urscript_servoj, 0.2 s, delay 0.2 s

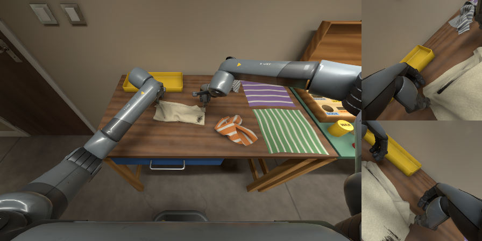R joints 82 58 -90 90 -120 48 -118, 634 -116 918, 3 0 -100, 100 7 3, 21, tips 17 28 124, 25 65 124, 6 66 124, -14 65 121. L joints 36 22 -29 87 22 -72 26, 679 118 899, 0 -1 -100, -98 20 0, 34, tips 17 -22 123, 26 -71 125, 6 -73 125, -15 -73 121. Torso joints 668. Base. Head 0 52. Camera 125 0 1416, 62 0 -79, 0 -100 0
servoj([1.4284, 1.0053, -1.5634, 1.5710, -2.1027, 0.8400, -2.0523]) # right
rq_move(200) # right
set_thumb([0.017, 0.028, 0.124]) # right
set_index([0.025, 0.065, 0.124]) # right
set_middle([0.006, 0.066, 0.124]) # right
set_ring([-0.014, 0.065, 0.121]) # right
servoj([0.6223, 0.3823, -0.5065, 1.5184, 0.3801, -1.2636, 0.4554]) # left
rq_move(165) # left
set_thumb([0.017, -0.022, 0.123]) # left
set_index([0.026, -0.071, 0.125]) # left
set_middle([0.006, -0.073, 0.125]) # left
set_ring([-0.015, -0.073, 0.121]) # left
set_torso([0.668])
set_base([0.000, 0.000, 0.0000])
set_head([0.0021, 0.9074])

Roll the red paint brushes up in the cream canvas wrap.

servoj([1.4031, 0.9475, -1.5718, 1.5621, -2.1635, 0.8829, -1.9397]) # right
set_thumb([0.016, 0.028, 0.124]) # right
set_index([0.025, 0.065, 0.125]) # right
set_ring([-0.015, 0.065, 0.121]) # right
servoj([0.6135, 0.3760, -0.5171, 1.4969, 0.3697, -1.2359, 0.4545]) # left
rq_move(163) # left
set_thumb([0.017, -0.021, 0.124]) # left
set_index([0.026, -0.073, 0.125]) # left
set_middle([0.006, -0.072, 0.124]) # left
set_base([0.000, 0.000, -0.0002])
set_head([0.0044, 0.9065])
